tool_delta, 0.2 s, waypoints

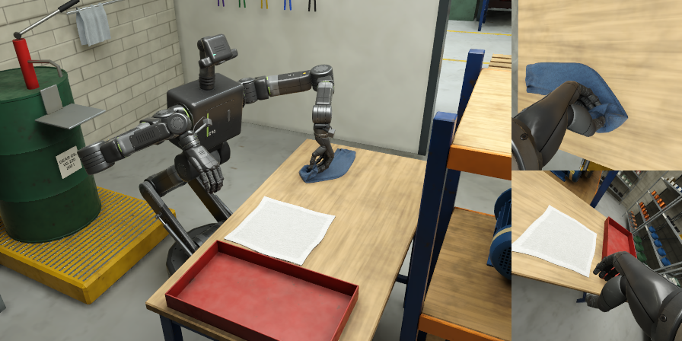R -187 790 1295, 0 100 0, 73 0 -68, 45, tips 15 17 124, 21 76 125, 4 77 125, -12 76 122, -28 79 109. L 186 913 1589, -58 80 -14, -78 -60 -18, 18, tips 16 -32 123, 21 -66 125, 4 -64 124, -13 -66 122, -28 -66 110. Base. Camera 953, -2 50 87, 100 5 0

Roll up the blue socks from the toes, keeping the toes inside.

R500500500500500498501t500500500i500499500m500500500r500500500l500500500 L500498491500500500517t499511501i500495500m500493501r500495500l500492500 B500500500
